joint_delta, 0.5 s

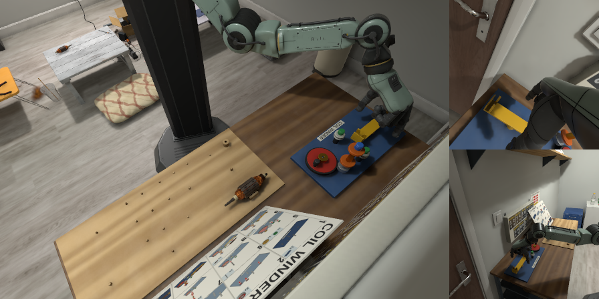R joints -55 37 69 -20 -75 33, 543 565 83, 1 0 -100, 93 37 1, 72, tips 20 -5 148, 20 121 149, 8 53 90, -13 49 80. Torso joints 697. Base. Camera 902 35 673, -54 9 -84, 23 97 -5

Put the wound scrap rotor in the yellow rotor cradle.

R559407722540392404471t500521491i499480499m500500500r500500500 B500500500
